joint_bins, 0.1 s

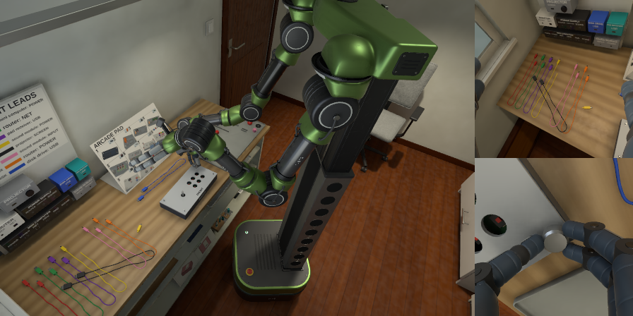R joints 8 14 57 30 -97 49, 482 -224 62, 0 -2 -100, 50 -87 2, 15, tips 0 -17 144, 12 16 146, -12 15 145. L joints 0 8 133 34 -98 69, 597 166 522, 85 5 -53, -16 -93 -34, 126, tips 0 75 145, 12 -75 147, -12 -74 146. Torso joints 825. Base. Camera 372 811 1184, -8 -69 -72, -100 4 7

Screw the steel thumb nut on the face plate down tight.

129 120 139 136 151 160 1 128 128 128 128 128 128 128 128 128 128 128 128 128 128 128 255 128 128 128 128 128 128 128 128 128 128 128 128 128
